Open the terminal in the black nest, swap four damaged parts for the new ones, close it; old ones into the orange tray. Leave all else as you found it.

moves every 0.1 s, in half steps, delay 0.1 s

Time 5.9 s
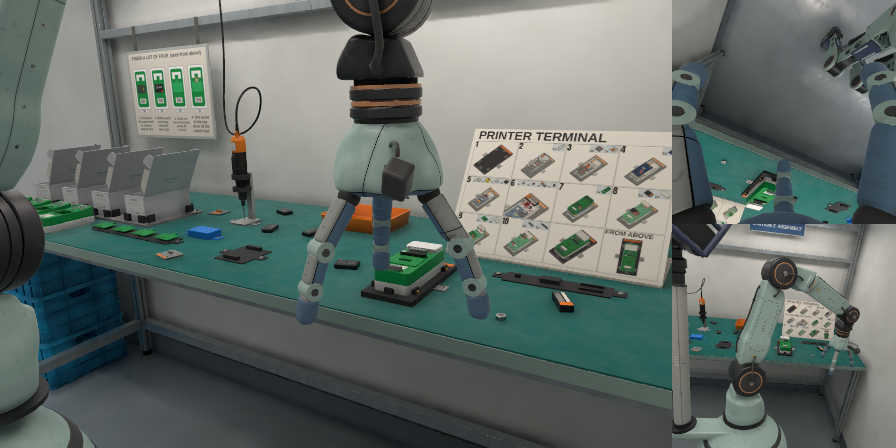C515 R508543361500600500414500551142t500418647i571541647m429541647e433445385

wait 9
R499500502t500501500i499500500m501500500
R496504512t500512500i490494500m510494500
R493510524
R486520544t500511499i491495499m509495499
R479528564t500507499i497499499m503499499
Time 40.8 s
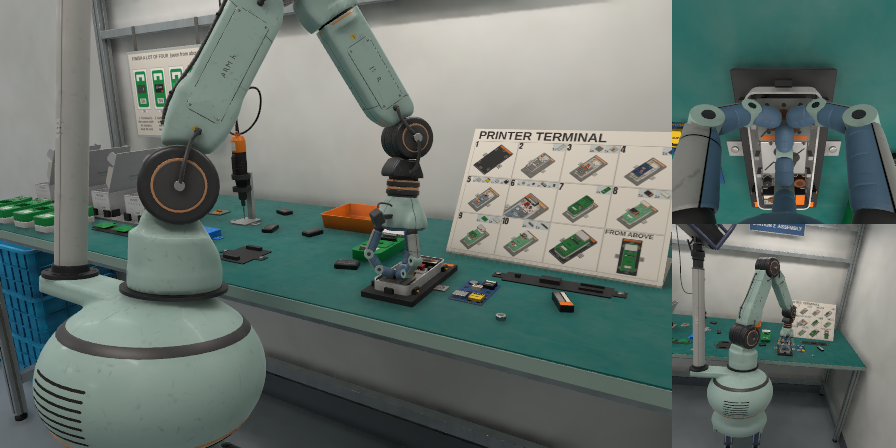C515 R523583474490598485455509589006t500489633i510505633m491506633e477452475

R500464500
R500480500
hold
R500500500
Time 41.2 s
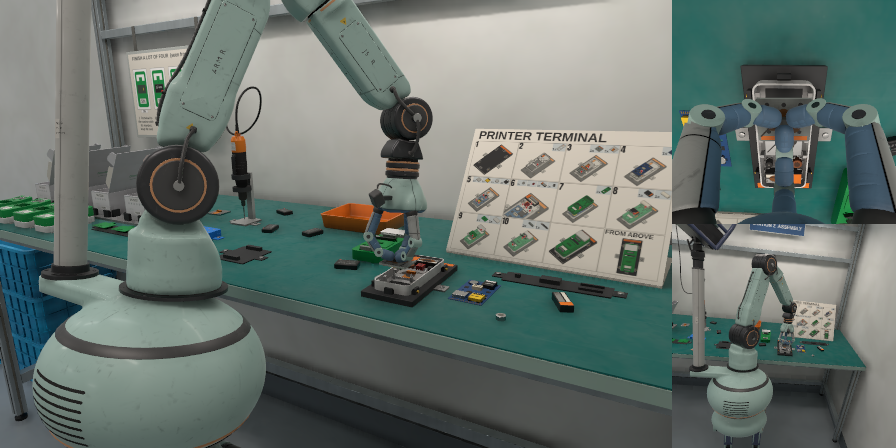C515 R523576474491598485455509589006t500488633i510505633m491506633e472449474

hold
R499500502
R498498513500498500500
R498496530500496500500
R494496557502492501500
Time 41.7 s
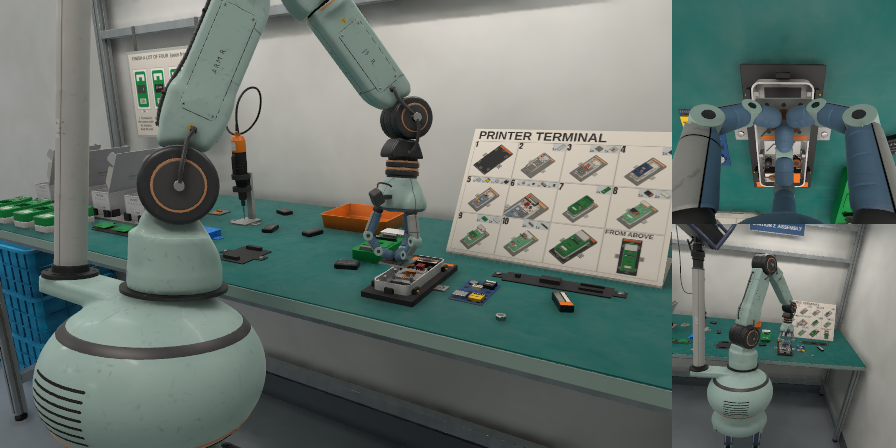C515 R523575475490598485454509588006t500488633i510505633m491506633e471449474

R490498579503488500500
R491498599503484500500
R490500611503482500500t500505497i493497496m507496495
R490500613503482500500t500505496i493496495m507496494
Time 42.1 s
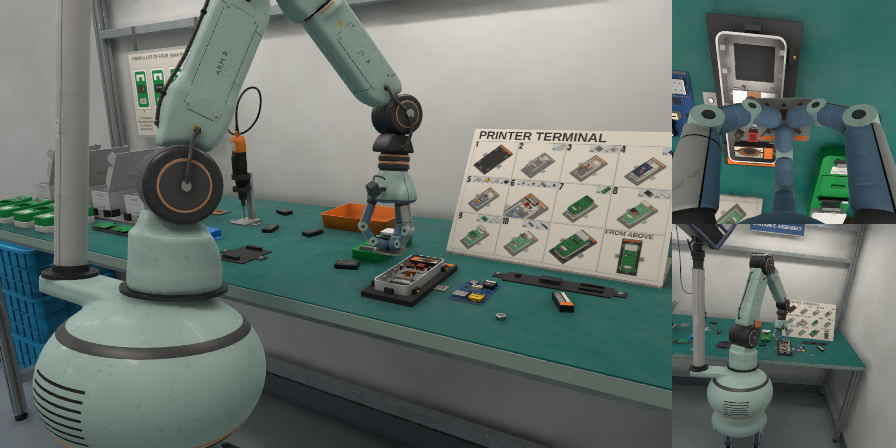C515 R521575492492599485446508584006t500488633i510505633m491506633e470450479

R489500615503484500500t500506496i492496495m508496494
R488500614503484500500
R488500617503482500500
R488500617503482500500
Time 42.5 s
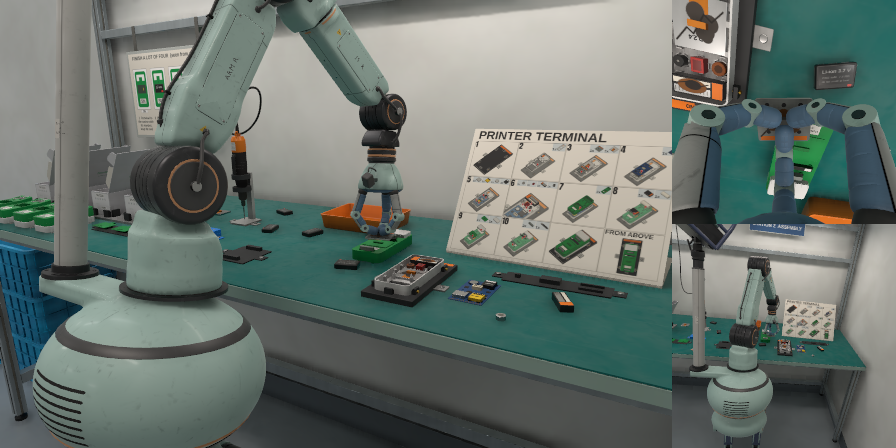C515 R518575517495599485436508576006t500489633i510506633m491506633e471454488

R488502614503482500500
R488502617503482500500
R488500617503482500500
R488500617503482500500
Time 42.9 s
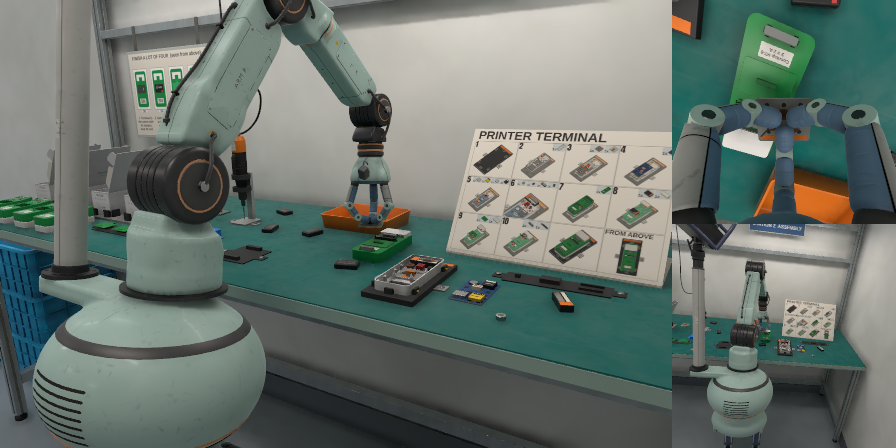C515 R515575543497599485426508567006t500489633i510506633m491506633e472460499

R489500615503482500500
R489502615503482500500
R489502615501482498500
R489502615501482498500
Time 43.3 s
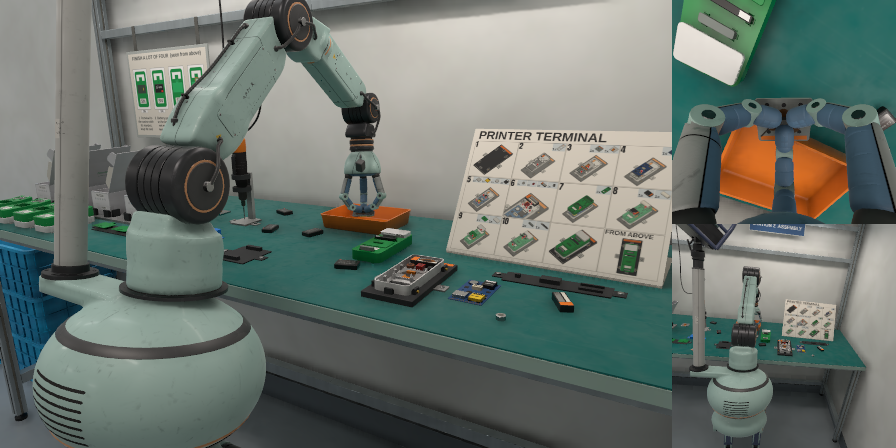C515 R513574568500599485418508556006t500489633i510506633m491506633e473471512

R489500612503484500500
R491500602500486500500
R492502587500486500500
R494502564503490500500
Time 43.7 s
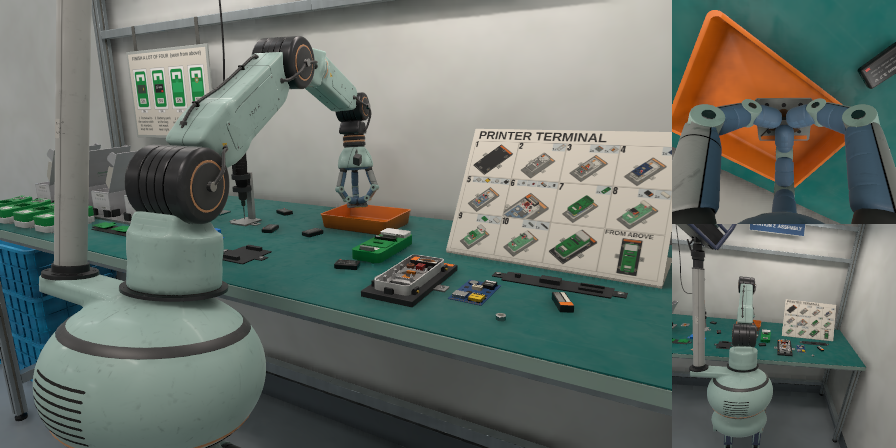C515 R510574593502599485411509545006t500489633i510506633m491506633e473489527

R497502539503494500500
R499500519t500505497i493496495m507496495
Rt500504497i494497495m506497495
Ri494497496m506497496
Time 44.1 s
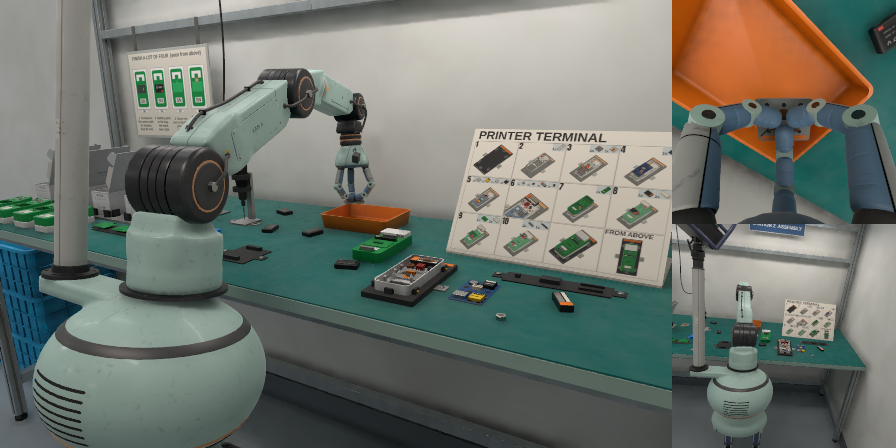C515 R509575603503599485409508540006t500489633i510506633m491506633e473502533

hold
R501502498
R503510500
R504522501500500497500
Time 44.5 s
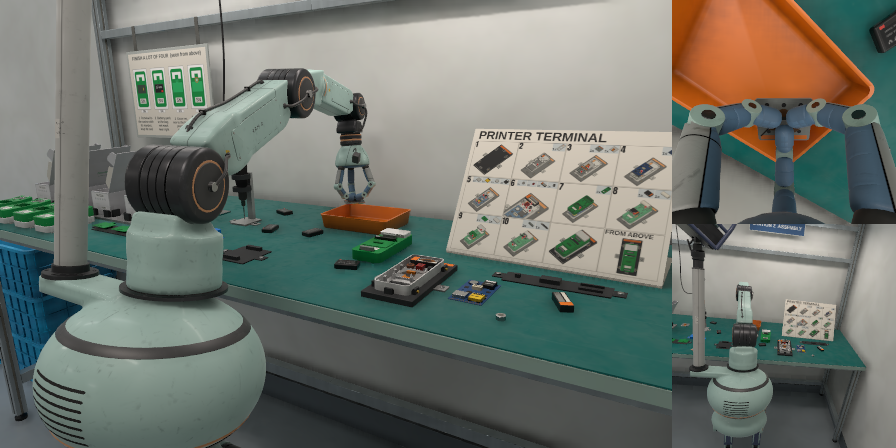C515 R509575603503599486409508540006t500489633i510506633m491506633e473501533

R503538502
R502550501
R500550500
R500538500
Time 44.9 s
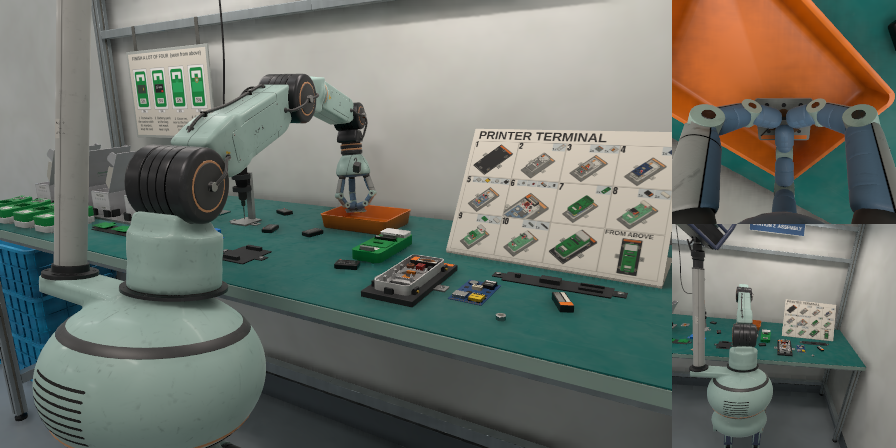C515 R510583603504599485409510540006t500489633i510506633m491506633e473504534

R500526500
R500514500
R500506500
hold
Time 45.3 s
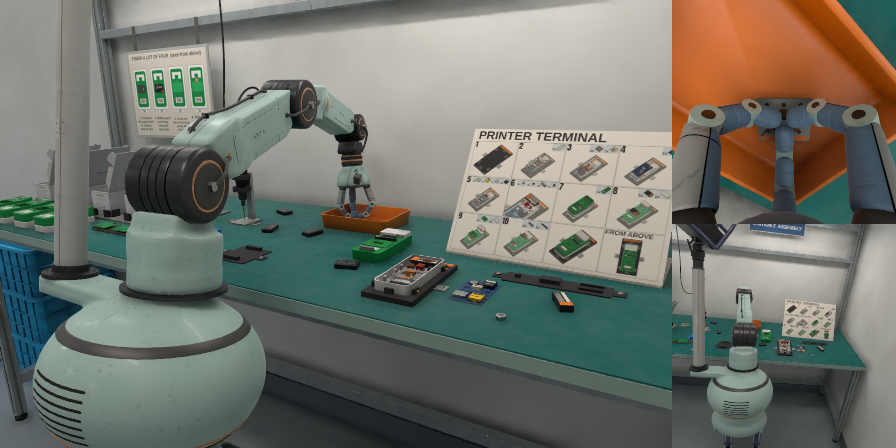C515 R510589603504599486409510540006t500489633i510505633m491506633e474507534

hold
Rt500502499i497498498m503499498
Rt500501500i499500500m501500500
Rt500498500i502501500m498501500
Rt500495500i504502500m496502500
Rt500493500i506503500m493504500
Rt500496500i504503500m495503500
R500500500
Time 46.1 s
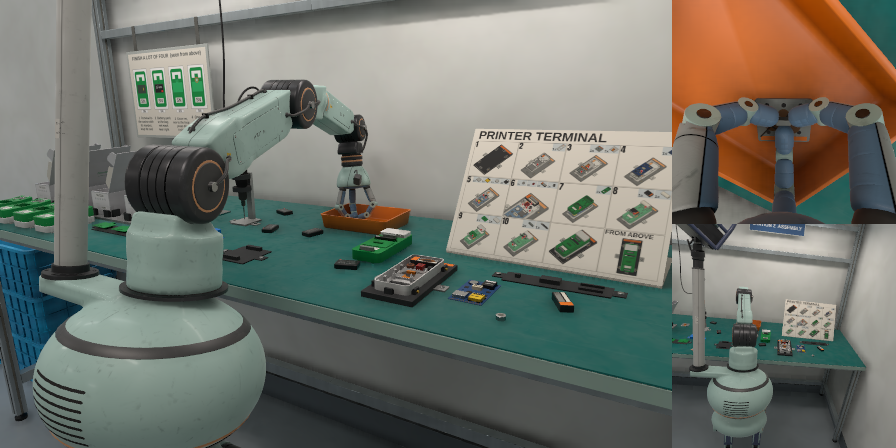C515 R510589603504599486409509540014t500484633i513507633m488507633e474507534

Rm499500500
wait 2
R500496500
R500492500
R500480500
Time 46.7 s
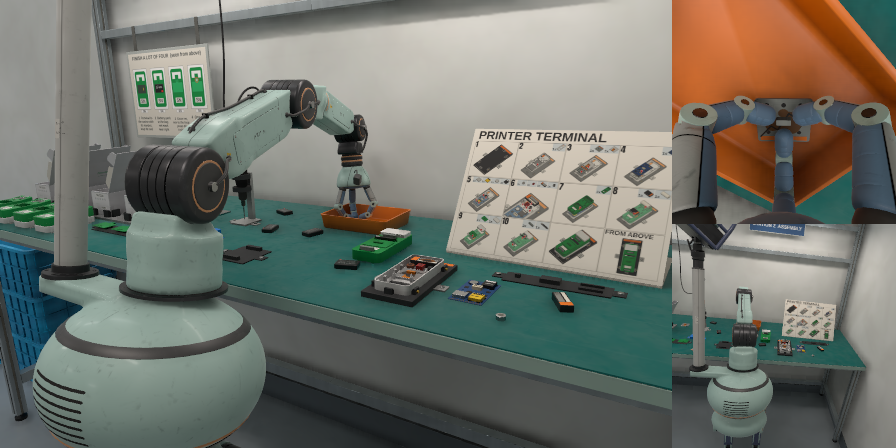C515 R510589603504599486409509540019t500483633i515509633m485509633e474507534

R500464500
R504454481501508498500
R511452444505524496500
R515460410508538496500
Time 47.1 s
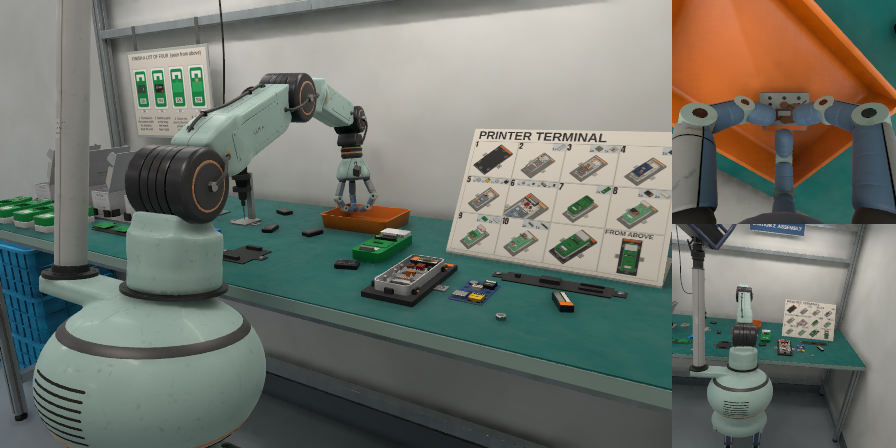C515 R510582601504599486410510542019t500483633i515509633m485509633e473501532

R518476388509546494500
R521490380509548494500
R521498377509550494500
R519500376508552496500
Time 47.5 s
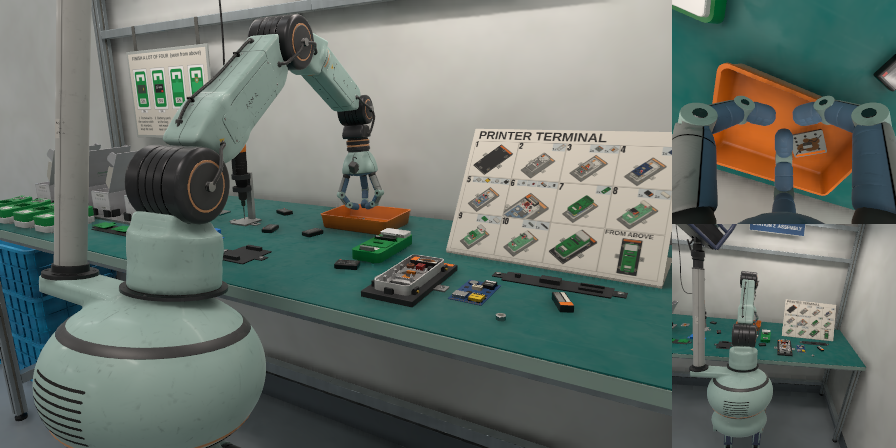C515 R514576579505600492429509570019t500483633i515509633m485509633e473475516

R518500378510552497500
R520500379510550497500
R521500380508550499500
R521500377510552500500
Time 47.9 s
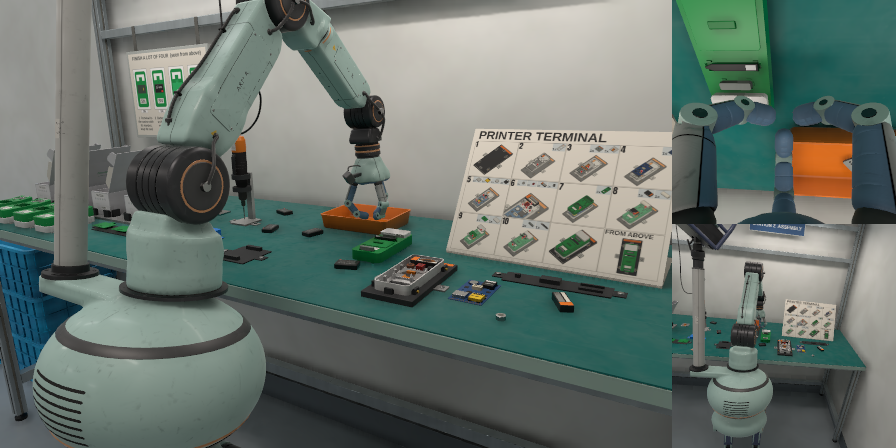C515 R519576552506600499462504592019t500483633i515509633m485509633e472460500

R520500379510550500500
R521500377510550500500
R523500379509552501500
R521500380510552503500
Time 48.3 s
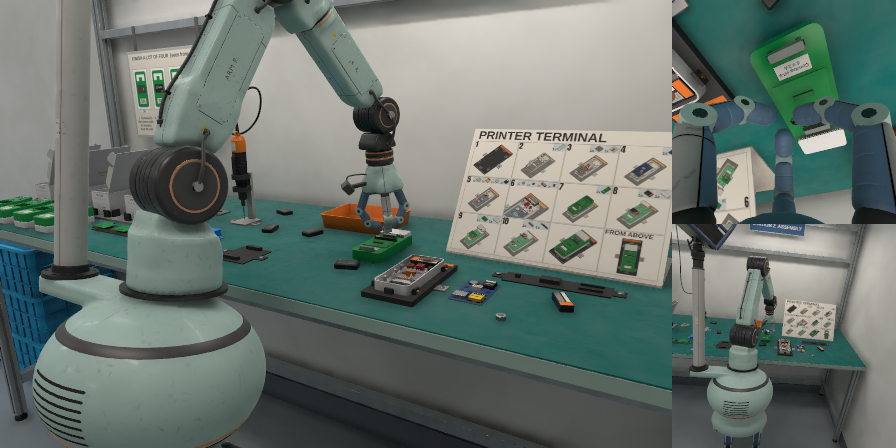C515 R524576525507600505500495600019t500483633i515509633m485509633e470452486

R520500379510550503500
R519504383510548503500
R517510397508542503500
R514514422505532503500
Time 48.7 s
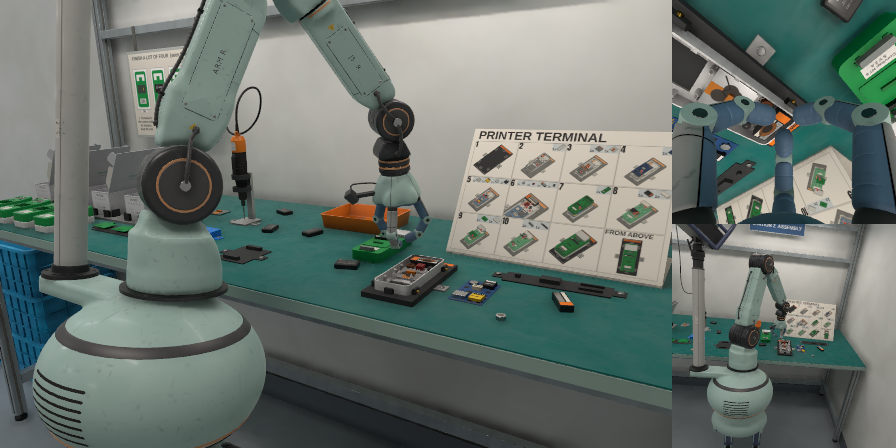C515 R528577499508599512538486591019t500483633i515509633m485509633e469449476

R510520451503522502500
R505518476
R501508491500504500500
hold
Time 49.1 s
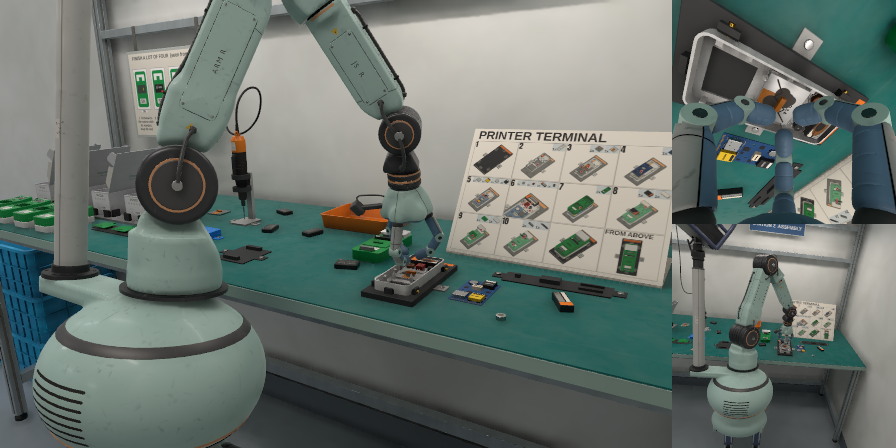C515 R531580487508599514554484583019t500483633i515509633m485509633e473449473

R500500500498500499500
hold
hold
R502514501
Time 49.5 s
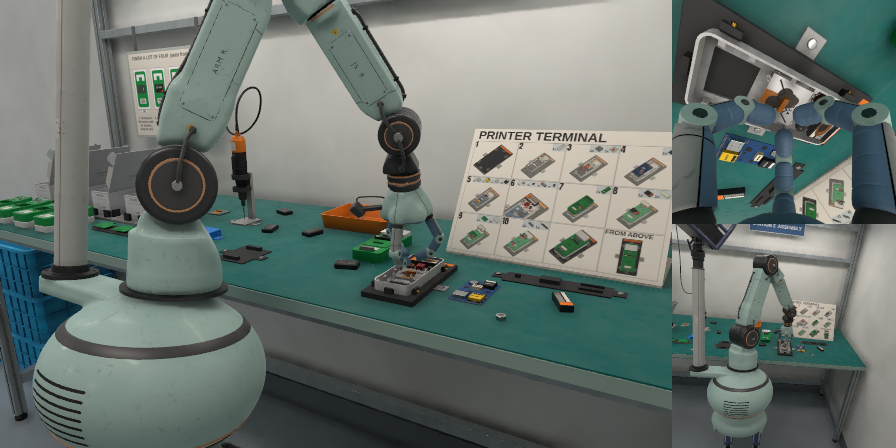C515 R531580487509599513554484583019t500483633i515509633m485509633e473449473

R503526502
R503526502
R500520500
R498516499
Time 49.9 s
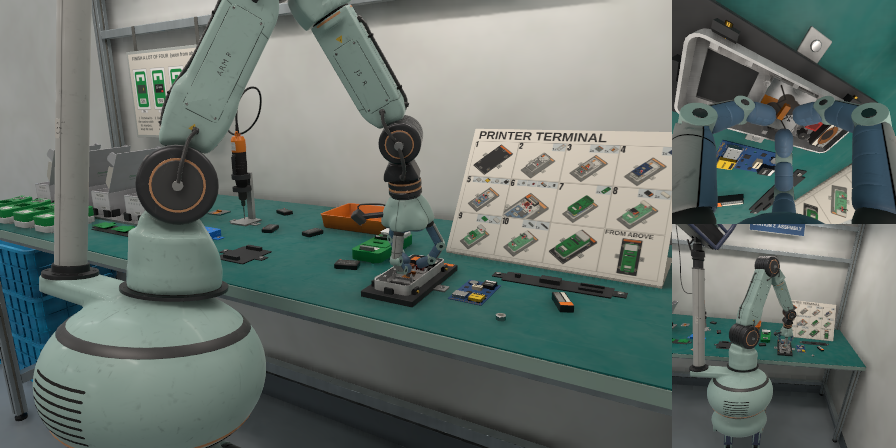C515 R531584487509599513554485583019t500483633i515509633m485509633e476451474

R500512500
hold
hold
Rt500505500i496497500m505497500
hold
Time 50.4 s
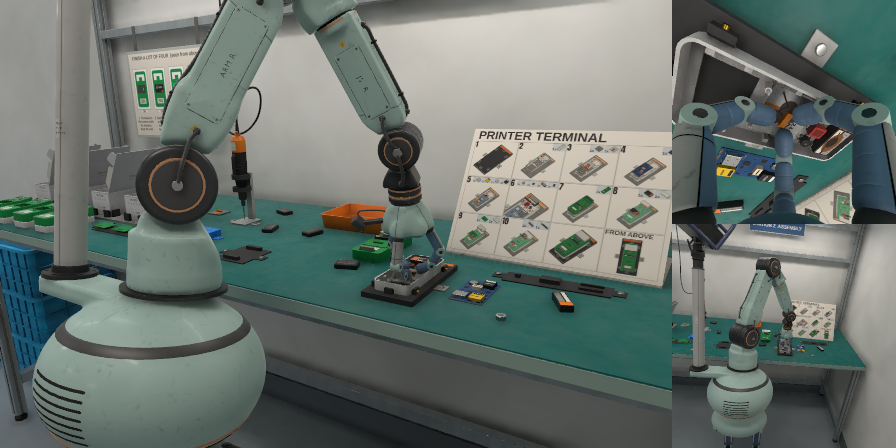C515 R531587487509599513554484583019t500483632i515509633m485509633e478452474

R499504502i496497500
Rt500504500i500500499m501500499
Rt500504500
Rt500504500i500501500
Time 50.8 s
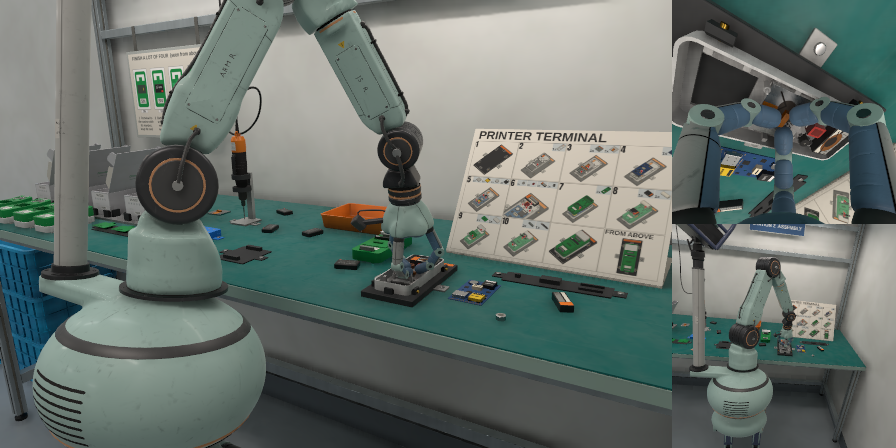C515 R531587487509599513554484583011t500488632i513507633m487507633e478452475

Rt500504500
Rt500504500
Rt500501499i498498499m503498498
Rt500502497i496497497m505496496
Rm505496497
Rt500502498
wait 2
Rt500504497i494497496m506496496
hold
Ri493496496m507496496
hold
R500502500
R500498500
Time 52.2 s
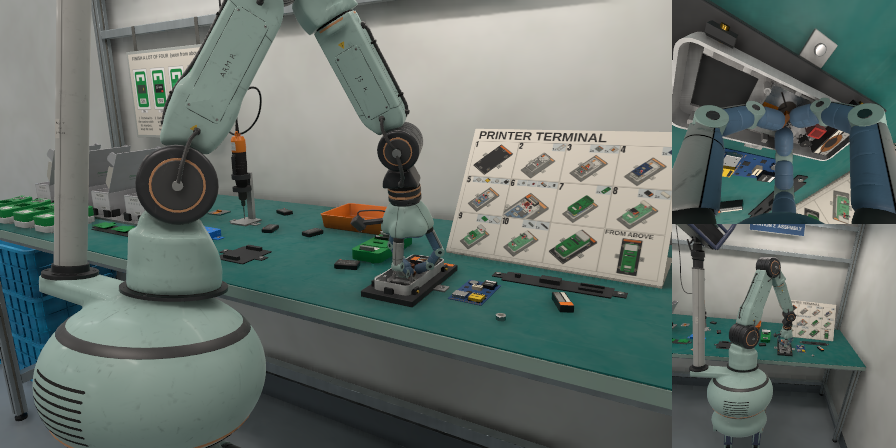C515 R531587487509599513554484583009t500492632i512507632m487507632e478452475

R500494500
R500490500
R500486500
R500474500
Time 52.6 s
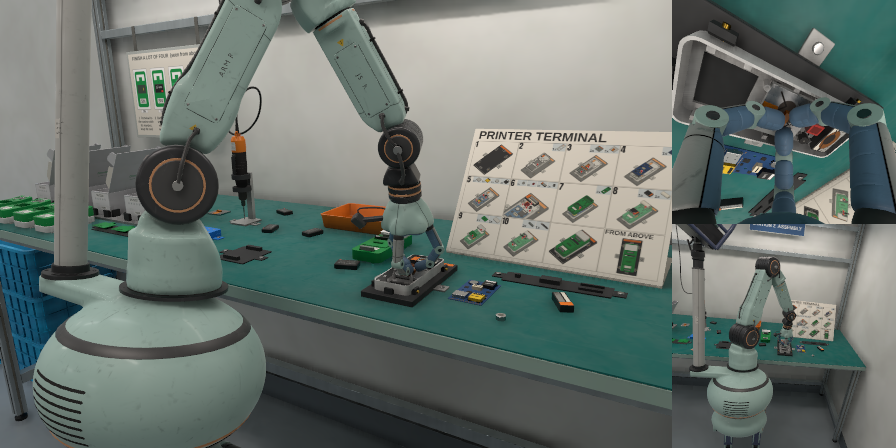C515 R531585487509599513554484583009t500492632i512507632m487507632e477452474

R500462500
R500458500
R500462500
R500478500
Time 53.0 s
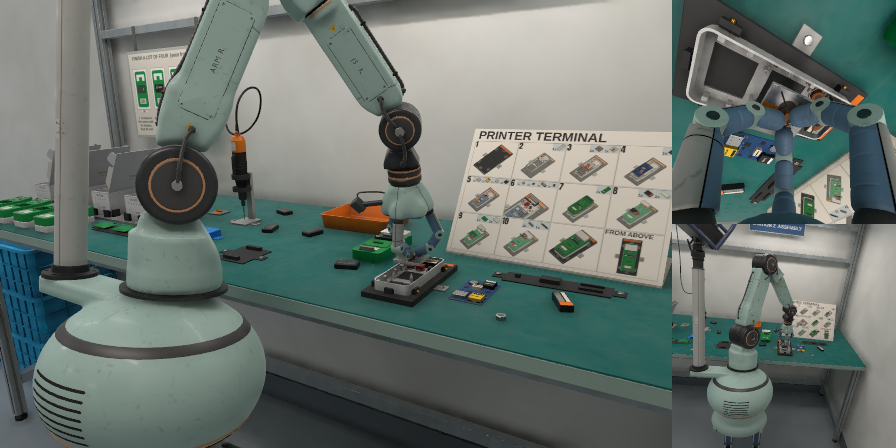C515 R531577487509599513554484583009t500492632i512507632m487507632e472449473

hold
hold
hold
R499500512500498500500
R498500523
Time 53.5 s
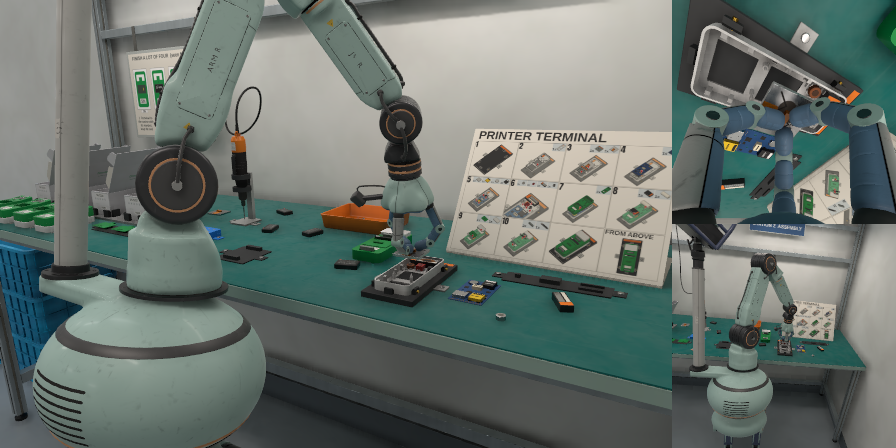C515 R531575487509599513554484583009t500492632i512507632m487507632e469448472

R498500540500498500500
R498500558
R498500575502496501500
R497500584502494501500
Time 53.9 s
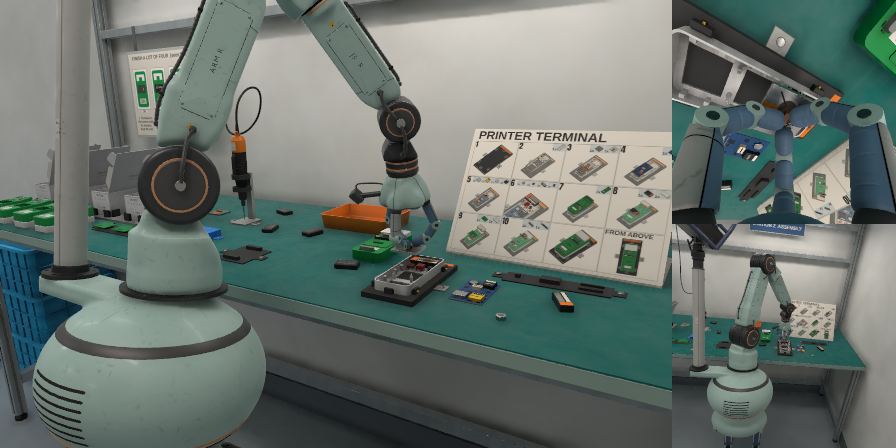C515 R531575496508599513553485583009t500492632i512507632m487507632e469448475

R495500590
R494500591502496501500
R495500590502496501500
R497500591502496501500
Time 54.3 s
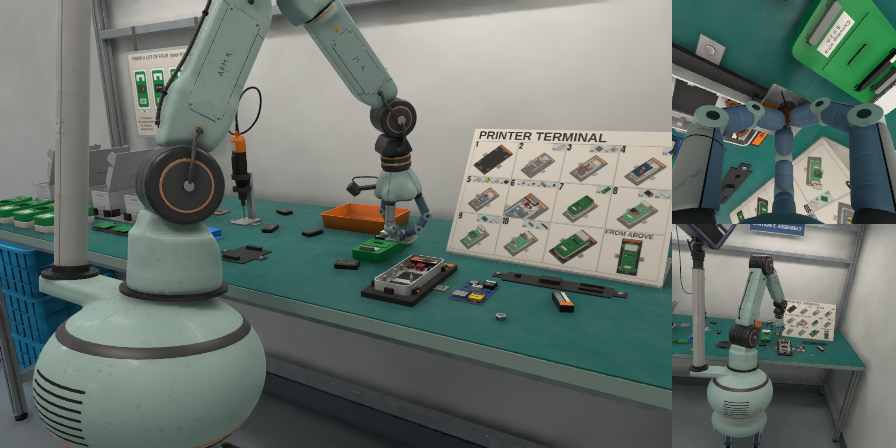C515 R530575515507599513550485585009t500492632i512507632m487507632e471451481

R497500591502494501500
R495498590
R495498590502496501500
R497500591502494501500
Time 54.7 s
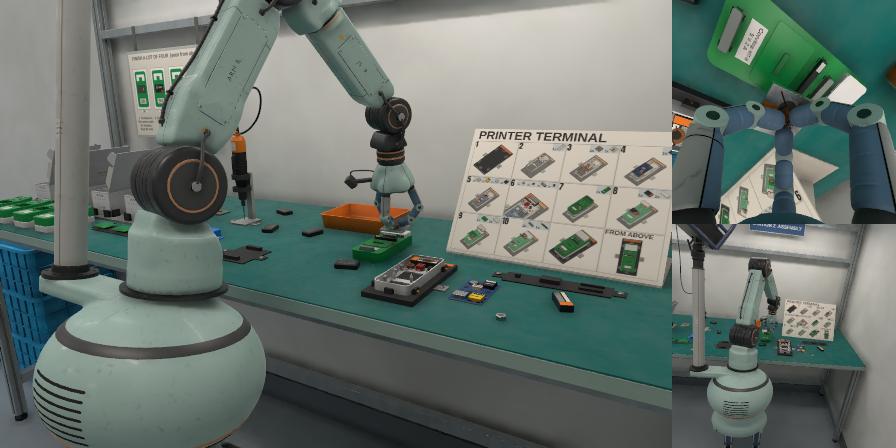C515 R529575535506599513548485587009t500492632i512507632m487507632e473455488

R497500591
R495500590503496500500
R495500590502494501500
R498500589
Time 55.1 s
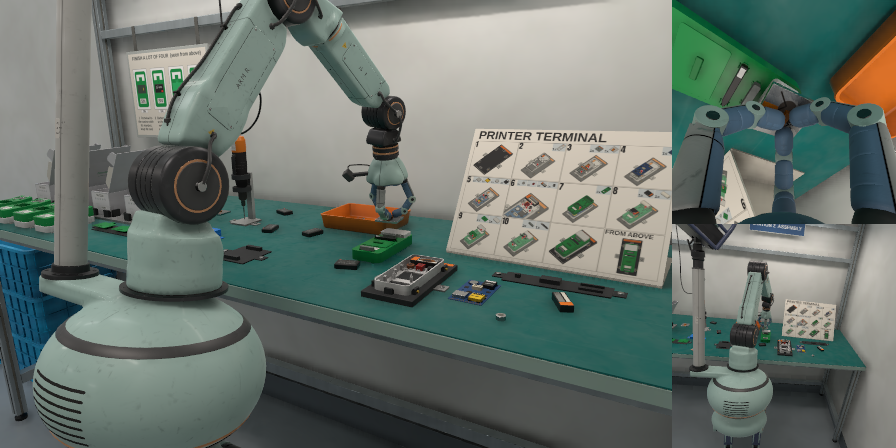C515 R528575555505599514545485588009t500492632i512507632m487507632e475461497

R497500591502496501500i493496494
R495500590503496500500
R496500588503496500500
R497500586502496501500
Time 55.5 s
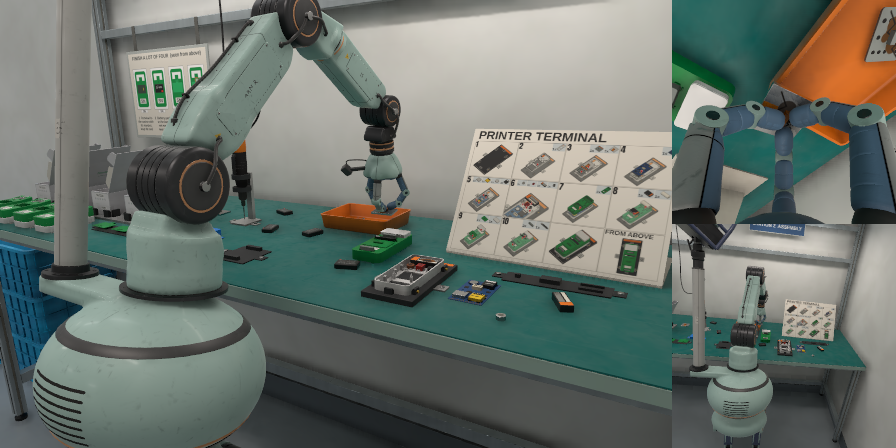C515 R526575575504599514542486590009t500492632i512507632m487507632e478469507

R496500578502496501500
R496500564501496498500
R498500545
R499500529
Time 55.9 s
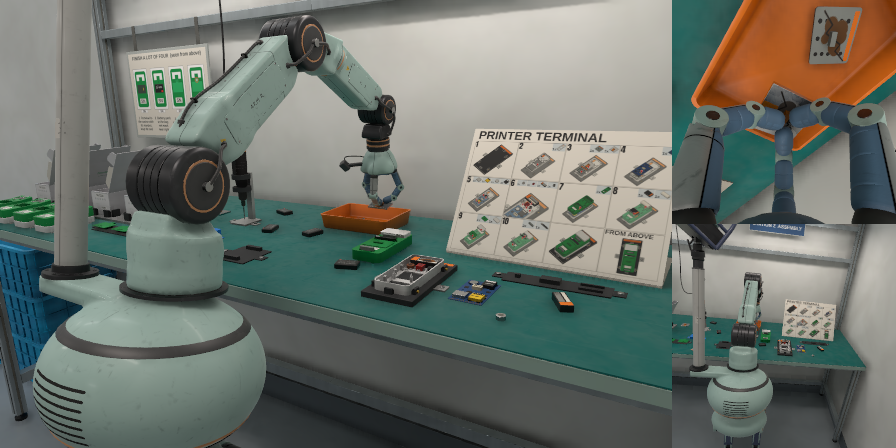C515 R525575592503599514539486591009t500492632i512507632m487507633e479480517

R500500514
hold
hold
hold
